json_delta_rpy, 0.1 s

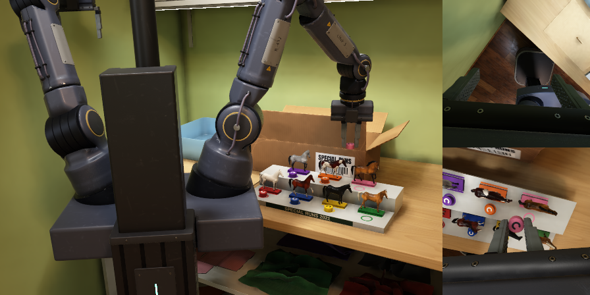R 203 -526 184, 11 -3 -99, -31 -95 0, 23. L 457 264 504, 0 0 -100, 0 -100 0, 110. Base. Camera -997 -123 565, 95 -3 -30, -4 -100 -4

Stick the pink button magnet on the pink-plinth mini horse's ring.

{"right": {"position": {"x": -10.1, "y": -5.4, "z": -20.3}, "rotation": {"roll": 0.1, "pitch": -0.1, "yaw": -5.0}, "grip": 0.18}}
